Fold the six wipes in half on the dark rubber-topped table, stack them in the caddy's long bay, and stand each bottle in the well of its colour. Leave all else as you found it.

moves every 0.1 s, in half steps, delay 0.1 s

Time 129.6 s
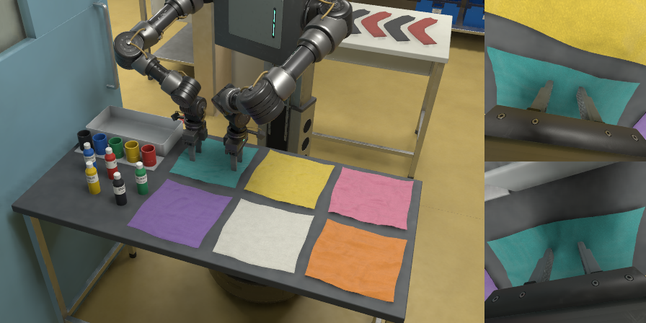C537 R460786636500600500533500594045e408688649 L498786622500600500467500406044e516689571

hold
R500506500
hold
R500504500500500500495 L500506500498500500495
hold
L500504498
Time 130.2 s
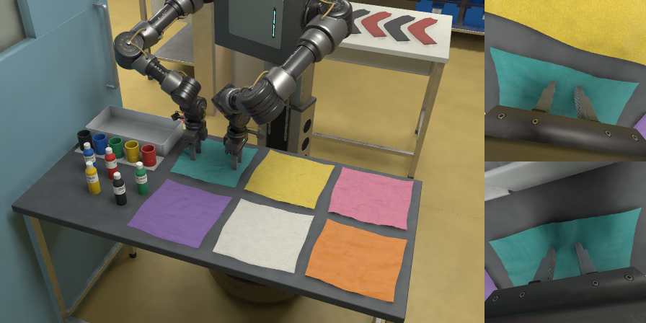C537 R460786636500600500533500594035e408688649 L498786622500600500467500406035e516689571

hold
R500506500500500500495 L500504498500500500496
hold
R500504500 L500506498
hold
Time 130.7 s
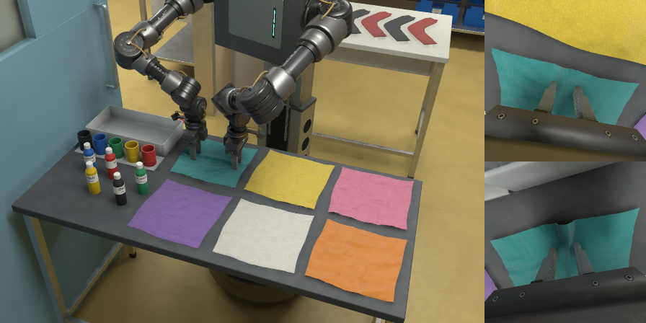C537 R460786636500600500533500594031e408688649 L498786623500600500466500406031e516689571

R500504500500500500495 L500504498500500500494
hold
R500506500
L500506498
R500504500500500500495 L500506498498500500496
hold
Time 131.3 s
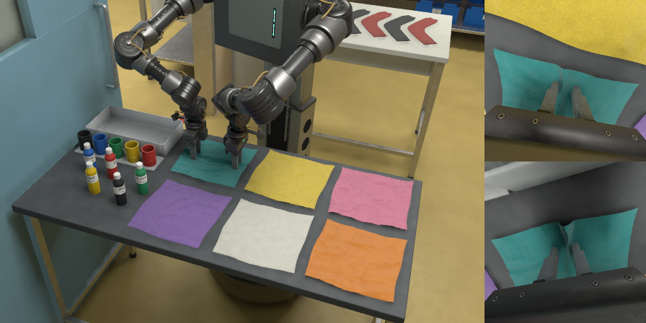C537 R460786636500600500533500594026e408688649 L498786623500600500466500406026e516689571

hold
hold
R500506500500500500495 L499504496500500500494
hold
hold
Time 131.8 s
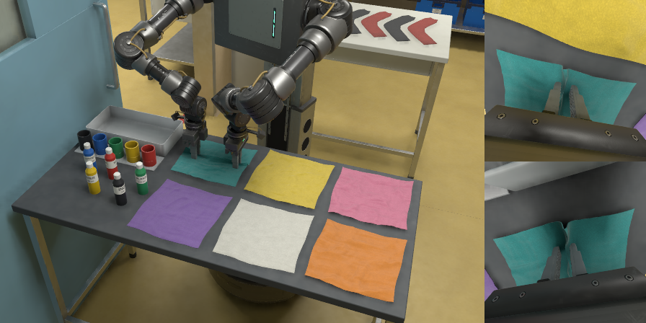C537 R460786636500600500533500594017e408688649 L498786623500600500466500406017e516689571

L500506498
R498504500500500500494 L500506498498498500496
hold
R498506498 L499504496500500500500
hold
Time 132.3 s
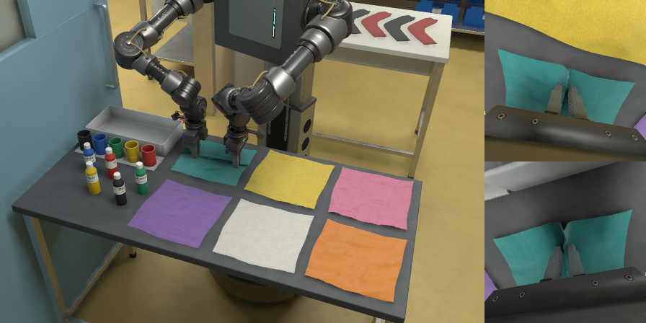C537 R460786636500600500533500594012e408688650 L499786623500600500467500406013e516689571

R498504498500500500497 L501506496500500500496
R498504498500500500497
R498506498
hold
R498504498500500502497 L500504498498500500497
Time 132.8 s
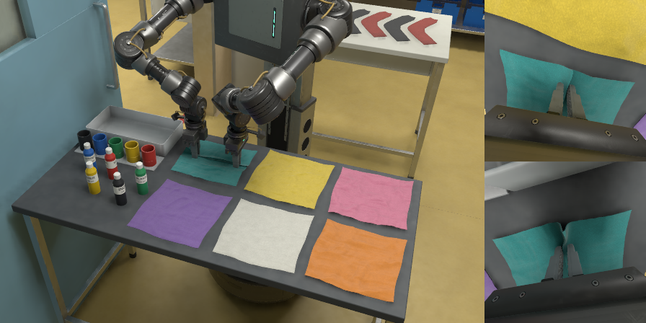C537 R460786636500600500533500594009e408688650 L499786623500600500466500406009e516689571

R498504498500500500497
R497506495500500500500 L499506496500500500505
hold
L499506496500500500495
hold
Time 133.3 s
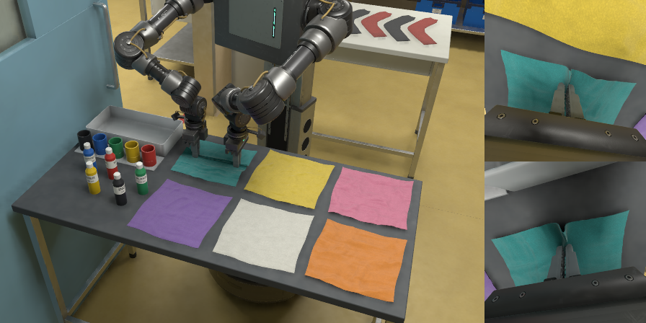C537 R461786636500600500533499594004e408688650 L499786623500600500466500406005e516689571

R497504495
L499504496
R499506496500500502495
hold
L499506496
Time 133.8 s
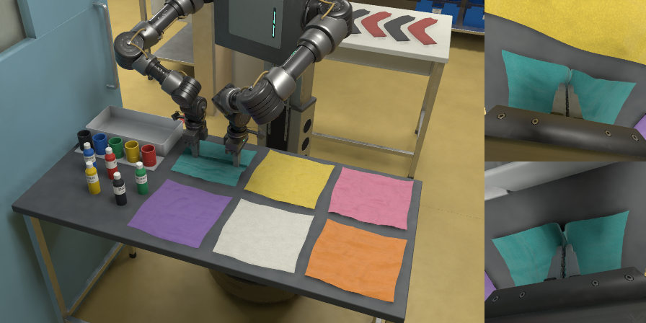C537 R460786636499600501533500594003e408688649 L499786623500600500466500406002e516689571

R498504498
hold
hold
R499506496
L499504496
hold
hold
L499506496
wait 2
R497500495 L499500496
R497492495 L499494496
R498482498 L498482498
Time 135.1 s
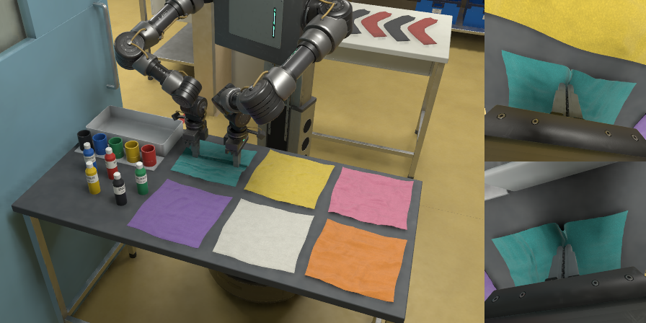C537 R460786636499600500533500594002e408688649 L499786623500600500466500406002e516689571

R500472500 L500472500
R500466502 L502466500
R502462500 L502464500
R500462500500500498500 L500462500
R498462498 L498462500
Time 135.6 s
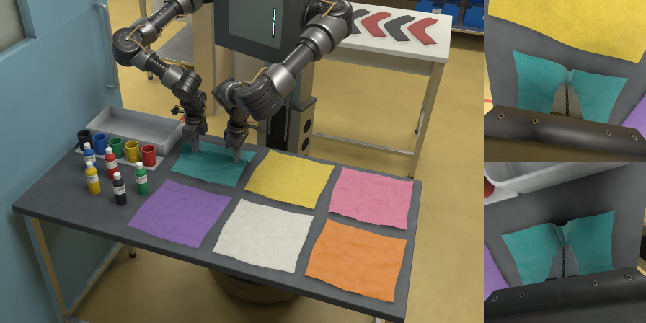C537 R460779636499600500533500594002e407683648 L499779622500600500466500406002e515684570

R500462500 L500462500
R500462500 L500460500500498500500
R500462500 L500460500e488462498
R500462500e498464489 L500462498e483450503
R500462500e501452484 L500462500e479440504
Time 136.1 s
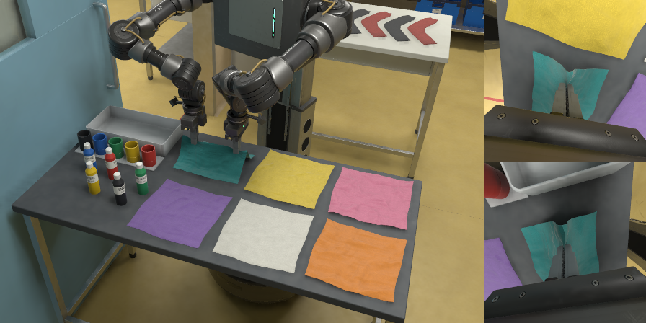C537 R460769636500600500533500594002e406676647 L498769622500600500467500406002e513676569

R500462500500500500500e506442481 L500462500e483446503
R500464500e503450486 L500464500
R500468500e499464494 L500468500
R500474498 L500476500
R500482498 L500484500
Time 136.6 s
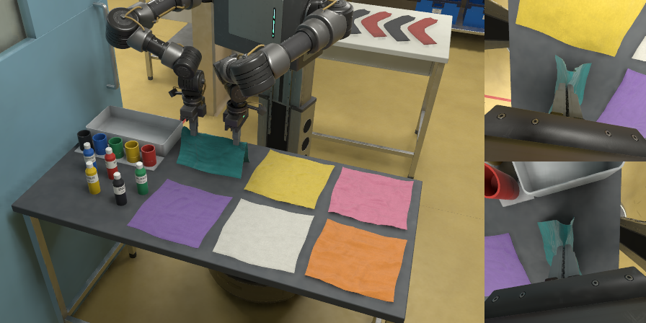C537 R460760635500600500534500594002e406664643 L498760622500600500467500406002e509664569

L500490500
hold
R500500502
hold
hold
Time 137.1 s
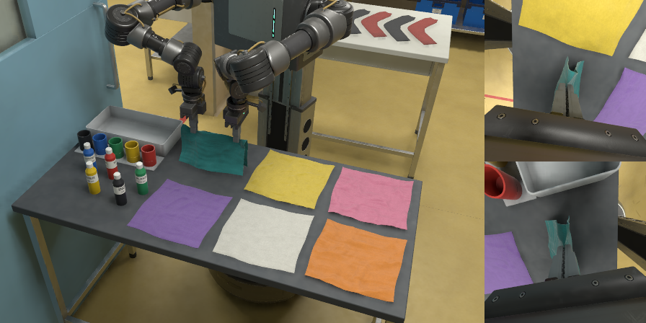C537 R460758635500600500534500594002e406663643 L498758622500600500467500406002e509662569

hold
hold
hold
hold
hold
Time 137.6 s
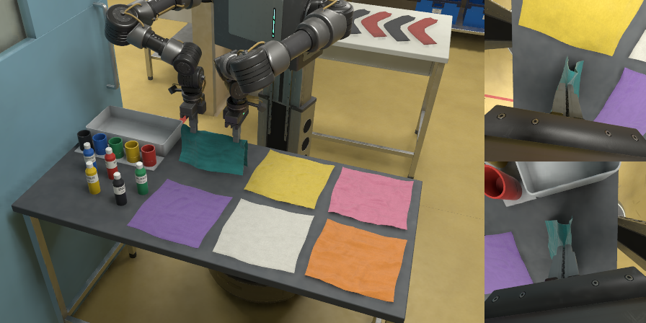C537 R460758635500600500534500594002e406663643 L498758622500600500467500406002e509663569

hold
hold
hold
hold
hold
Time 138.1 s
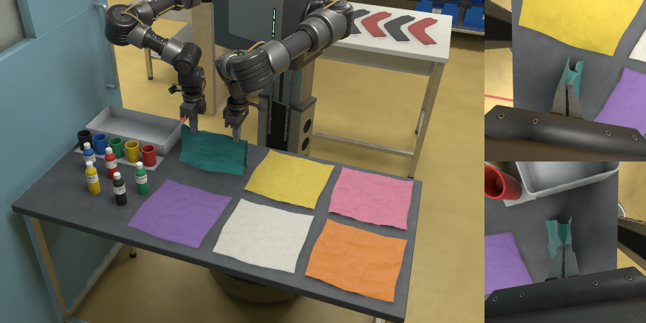C537 R460758635500600500534500594002e406663643 L498758622500600500467500406002e509663569

hold
hold
R501496504 L501496504
R502492509 L502492509
R504486511 L504486511
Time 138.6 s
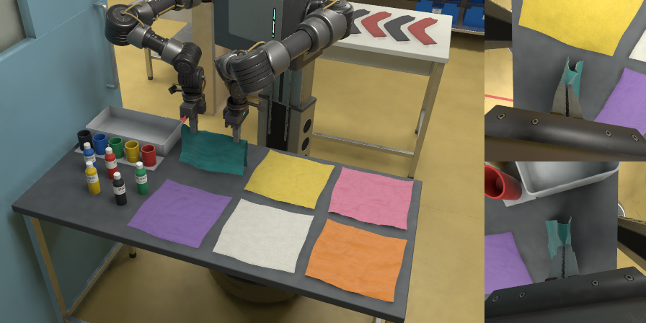C537 R460758636500600500534500594002e406663643 L498758622500600500467500406002e509662569

R504484511 L504484511
R502488500 L502490500
R497496485 L496498487
R491506472 L491506474
R488514467 L488512467
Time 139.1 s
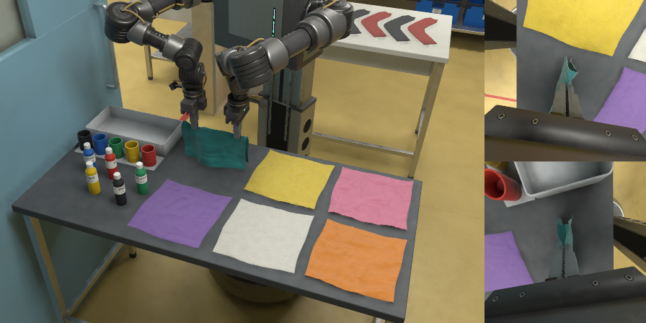C537 R460755636500600500533500594002e406661643 L499755623500600500467500406002e509661569

R488518469 L488518467
R489518471 L489518471
R491518474 L491518474
R491520474 L491520474
R491522474 L491522474
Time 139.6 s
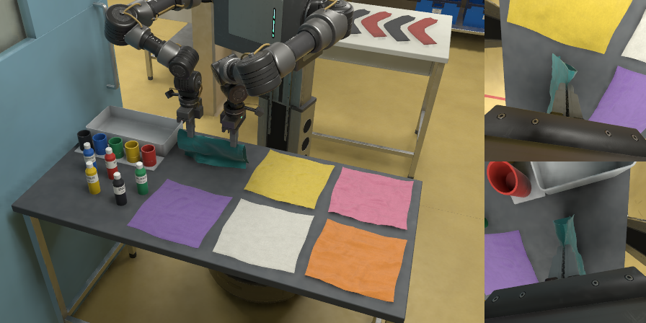C537 R458759629500600500534500594002e406663644 L496759615500600500467500406002e514663565

R491522474 L491522472
R491522474 L491522474
R491524476 L491524474
R491524476 L491524476
R491524476 L493524476
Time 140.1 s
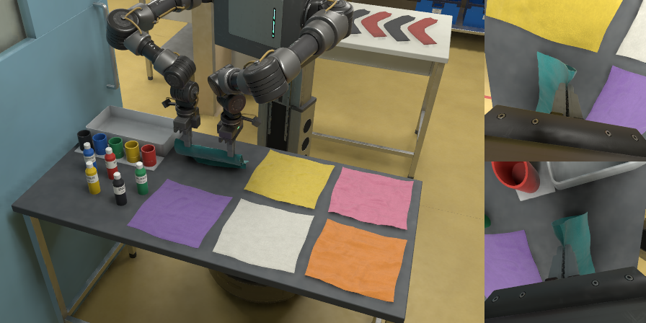C537 R455765622500600500534500594002e406667644 L494765609500600500467500406002e518666562

R493524476 L493524476
R493524476 L493524476
R491524476 L492524478e507508497
R491524476 L493526476
R492526478 L491526476
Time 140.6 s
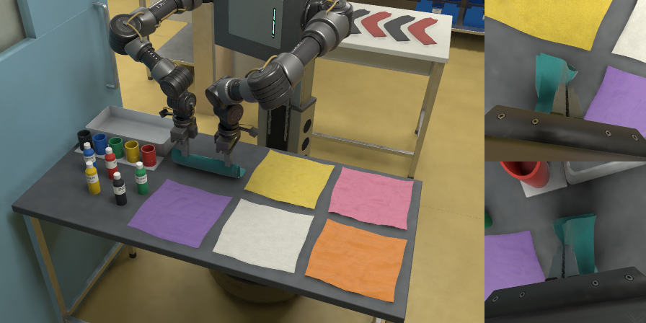C537 R453772615500600500533500594002e409672643 L491772602500600500467500406002e522670560

R492526478e511512494 L493526476
R492526478e511512494 L492526478
R492526478e511512494 L492526480
R492526480 L494526480
R494526480 L494524480
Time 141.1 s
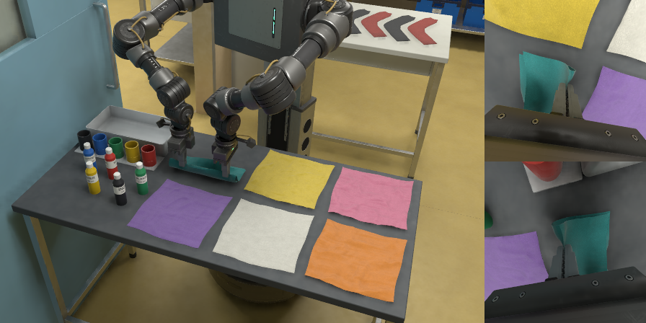C537 R451778610500600500534500594002e412675641 L489778596500600500467500406002e524674560

R495524485 L495524483
R494520487 L496520487
R496514489 L496514491
R497510493 L497510493
R498504498498500502500
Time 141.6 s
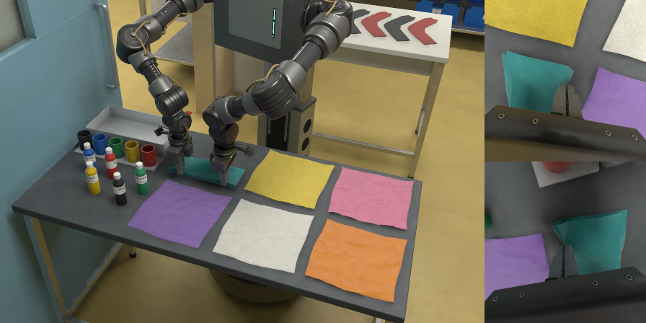C537 R450783607500600500534500594002e414678641 L488783593500600500467500406002e524677560

hold
hold
hold
R501492504 L501490504
R504480513 L504480513
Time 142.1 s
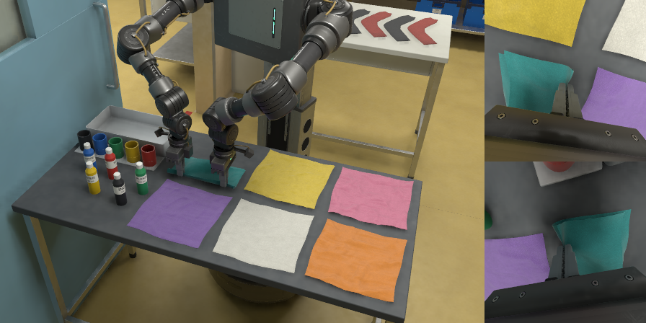C537 R450783606500600499534501594002e414678641 L488784593500600500467500406002e525677560

R508464522 L508464522
R511452529 L510452531
R512444531502500500500 L510442531e488460498
R512442531 L510442531e486456499
R511440529 L509440526
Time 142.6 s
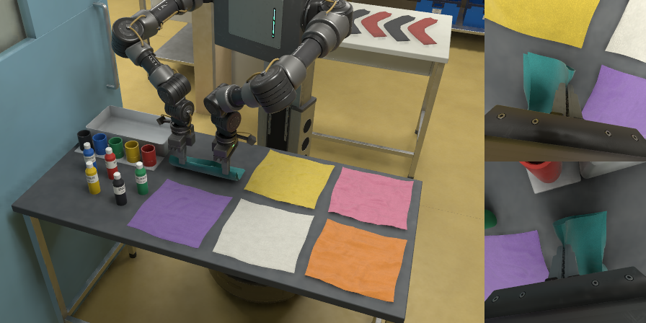C537 R452773612500600499534501594002e410673642 L490773599500600499467499406002e523672560

R509438524 L509440524
R506438520e487450502 L508436520
R505438517 L507436518
R504436513502500498500 L504434513
R504434509 L502434509500502498500
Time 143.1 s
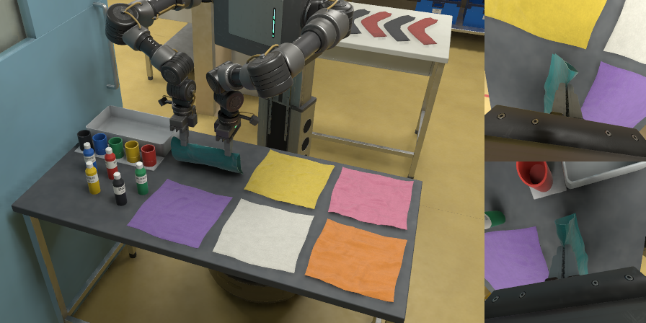C537 R454758617500600500534501594002e407662643 L492758604500600500467500406002e521660559

R502432502 L502434502
R500434498e498442502 L500434498
R499434496e506426499 L499434496
R499438494e506422501 L499436494
R499448494 L499448496
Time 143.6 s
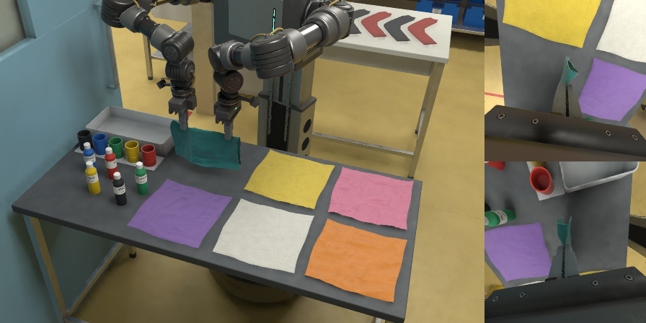C537 R454740617500600500534500594002e406644643 L492740604500600500466500406002e522644559

R500464498 L498464498
R498480500 L498482498
hold
hold
hold
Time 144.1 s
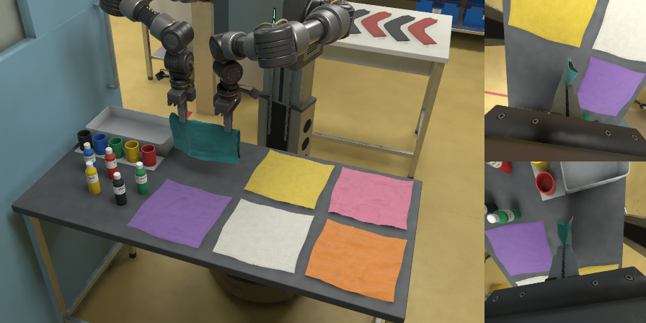C537 R453735617500600500534499594002e406639644 L492735603500600500466500406002e523640559

hold
hold
B500500496
B500500486
B500500472
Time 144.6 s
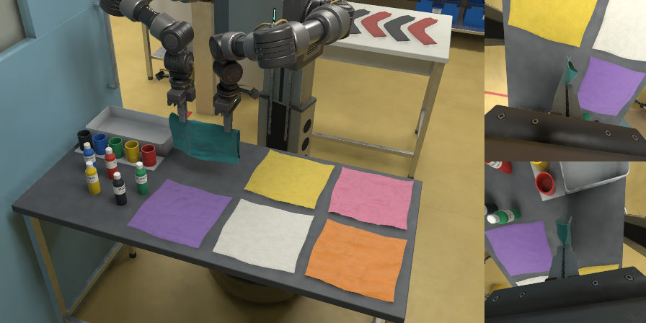C537 R453735617500600501534499594002e406639644 L491735604500600500466500406002e523640559

L497500504 B500500459
B500500448
R497500504 B500500438
R497500504 L498498502 B500500431
B500500427
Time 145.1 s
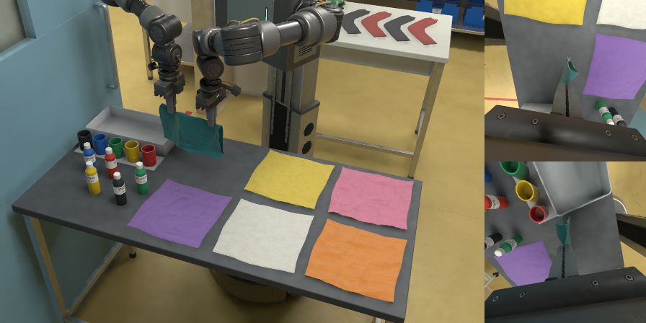C537 R439735635500600500553499585002e399640672 L474735614500600500447500415002e495640564

B500500424
B500500424
B500500425
B500500430
L502500500 B500500436
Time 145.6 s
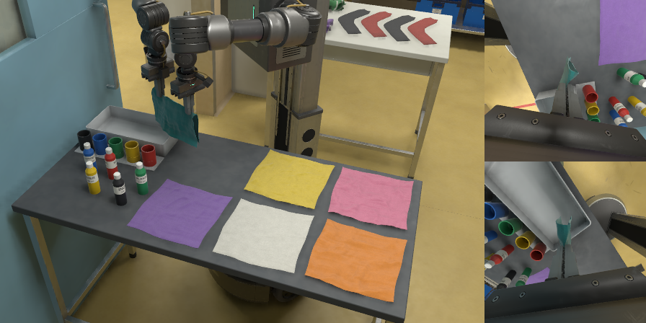C537 R428735661501600500573499569002e398640703 L456735631500600500427500431002e467640575

B500500445
B500500454
B500500467
R501500496 B500500480
L503500496 B500500492
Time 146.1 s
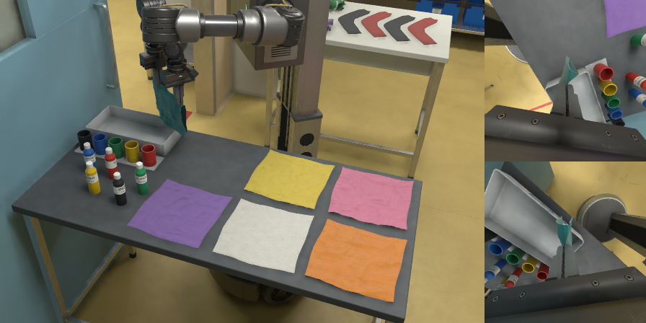C537 R425735679501600500584499555002e403640728 L447735645500600499416500445002e446640590

Le500494498
hold
hold
hold
hold
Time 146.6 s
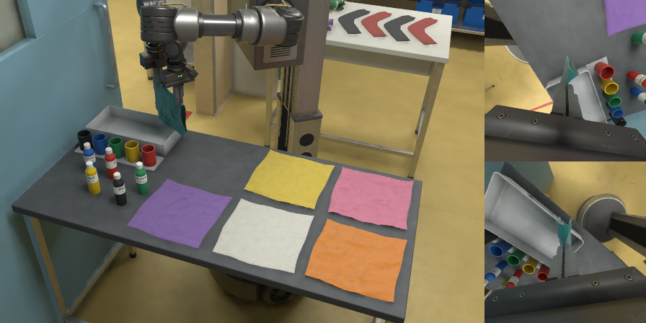C537 R425735679501600500584499554002e404640730 L447735645500600500416500446002e445640591

hold
hold
hold
hold
hold
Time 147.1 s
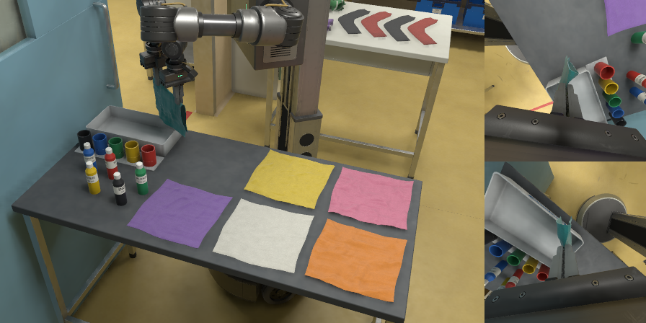C537 R425735679501600500584499554002e404640730 L447735645500600500416500446002e445640591

hold
hold
hold
R492498500500496500500 L495500503500496500500
R480498500500492500500 L491498506500492500500
R464498499500486500500 L483498513500486500500
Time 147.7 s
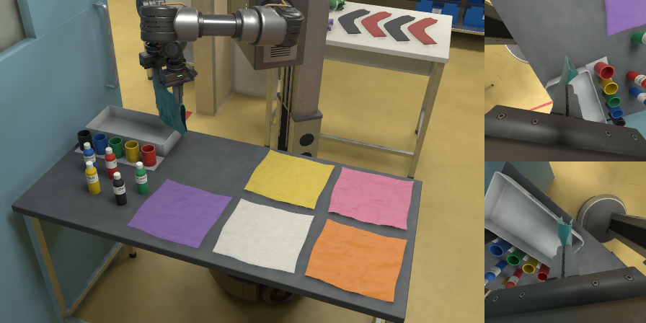C537 R423735679501600500582499557002e403639730 L446735646500600500418500443002e445640591

R453498499500480500500 L476496518500480500500
R445496499500476500500 L471496521500476500500
R445496499500476502500 L469498520500474500500
R447498500500476502500 L471500523500476500500
R447500500500476502500 L471500523500476502500
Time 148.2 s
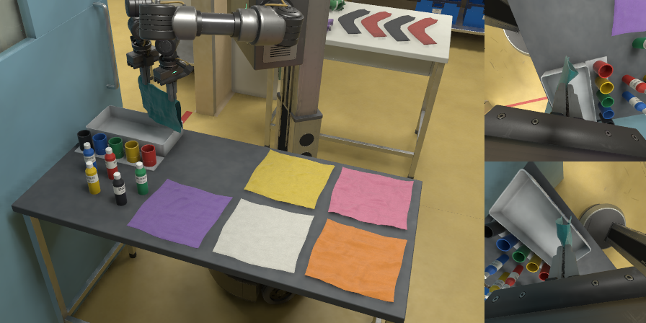C537 R411734679500600500570500571002e403638733 L439734651501600500430500429002e443640596

R447502500500476500500 L471500525500476502500
R449502498500476500500 L471502525500476500500
R451504498500476500500 L472504527500476500500
R453506499500476502500 L472506527500476500500
R455508501500474502500e501498496 L472508529502476502500
